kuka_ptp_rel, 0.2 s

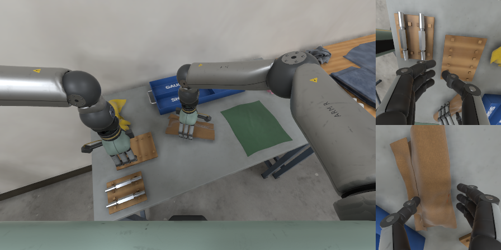R joints 88 4 -112 72 -68 3 -5, 563 -6 32, 2 -1 -100, -96 28 -2, 75, tips 0 -47 145, 23 46 147, 0 46 147, -23 46 147. L joints 105 50 -115 134 -74 -1 12, 379 223 130, -1 -1 -100, 93 36 -1, 12, tips 0 16 145, 23 -14 146, 0 -14 147, -23 -14 147. Torso joints 816. Base. Head 0 54. Camera 129 2 672, 58 0 -81, 0 -100 0

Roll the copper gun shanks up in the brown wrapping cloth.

R: PTP_REL {A1 -0.36, A2 -0.14, A3 -0.20, A4 -0.41, A5 0.29, A6 -0.12, A7 -0.21}
R: GRIP(76.0)
L: GRIP(11.9)
